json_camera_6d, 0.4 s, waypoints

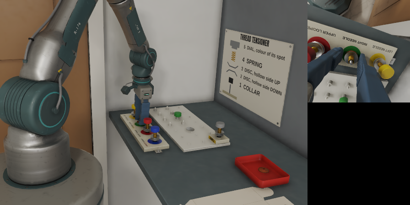R -55 57 1279, -7 90 44, -34 -43 83, 39. Base. Camera 517, 2 -94 -33
{"arm": {"position": [-0.055, 0.057, 1.279], "rotation": [-0.936, 0.094, -0.339, -0.345, -0.431, 0.834], "gripper": 0.039}, "base": [0.000, 0.000, 0.000]}

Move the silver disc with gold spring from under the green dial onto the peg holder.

{"arm": {"position": [-0.054, 0.058, 1.276], "rotation": [-0.936, 0.096, -0.338, -0.346, -0.424, 0.837], "gripper": 0.039}, "base": [0.000, 0.000, 0.000]}
